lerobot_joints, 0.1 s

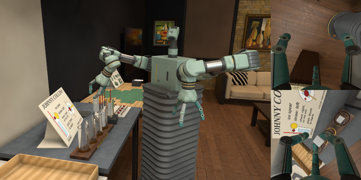R joints 106 15 -100 96 -144 125 79, 560 -100 287, 36 -36 -86, -61 61 -51, 35, tips 0 -31 147, 21 11 149, -20 10 149. L joints 1 110 0 124 -102 96 -87, 320 440 271, 0 0 -100, 0 -100 0, 142, tips 0 82 147, 71 -41 147, -71 -41 147. Torso joints 438. Base. Camera 1048 1115 670, -52 -81 -26, -84 54 1
{"right_j1.pos": 106.1, "right_j2.pos": 15.3, "right_j3.pos": -99.7, "right_j4.pos": 96.1, "right_j5.pos": -144.1, "right_j6.pos": 124.6, "right_j7.pos": 79.2, "right_grip.pos": 24, "right_thumb_x.pos": 0.0, "right_thumb_y.pos": -31.1, "right_thumb_z.pos": 146.6, "right_index_x.pos": 20.6, "right_index_y.pos": 10.6, "right_index_z.pos": 149.5, "right_middle_x.pos": -19.7, "right_middle_y.pos": 9.5, "right_middle_z.pos": 149.0, "left_j1.pos": 1.4, "left_j2.pos": 109.7, "left_j3.pos": 0.1, "left_j4.pos": 124.0, "left_j5.pos": -101.8, "left_j6.pos": 96.3, "left_j7.pos": -86.9, "left_grip.pos": 100, "left_thumb_x.pos": 0.0, "left_thumb_y.pos": 82.0, "left_thumb_z.pos": 146.6, "left_index_x.pos": 71.1, "left_index_y.pos": -41.0, "left_index_z.pos": 146.5, "left_middle_x.pos": -71.1, "left_middle_y.pos": -41.1, "left_middle_z.pos": 146.5, "t1.pos": 438.5, "forward.pos": 0.0, "left.pos": 0.0, "turn_left.pos": 0.0}

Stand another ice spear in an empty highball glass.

{"right_j1.pos": 106.0, "right_j2.pos": 14.2, "right_j3.pos": -99.4, "right_j4.pos": 95.4, "right_j5.pos": -143.9, "right_j6.pos": 124.6, "right_j7.pos": 79.5, "right_grip.pos": 14, "right_thumb_x.pos": 0.0, "right_thumb_y.pos": -31.2, "right_thumb_z.pos": 146.6, "right_index_x.pos": 15.1, "right_index_y.pos": 9.8, "right_index_z.pos": 147.9, "right_middle_x.pos": -14.3, "right_middle_y.pos": 8.8, "right_middle_z.pos": 147.3, "left_j1.pos": 1.3, "left_j2.pos": 109.8, "left_j3.pos": 0.3, "left_j4.pos": 124.1, "left_j5.pos": -101.8, "left_j6.pos": 96.3, "left_j7.pos": -86.7, "left_grip.pos": 100, "left_thumb_x.pos": 0.0, "left_thumb_y.pos": 82.0, "left_thumb_z.pos": 146.6, "left_index_x.pos": 71.1, "left_index_y.pos": -41.0, "left_index_z.pos": 146.5, "left_middle_x.pos": -71.1, "left_middle_y.pos": -41.1, "left_middle_z.pos": 146.5, "t1.pos": 438.5, "forward.pos": 0.0, "left.pos": 0.0, "turn_left.pos": 0.0}
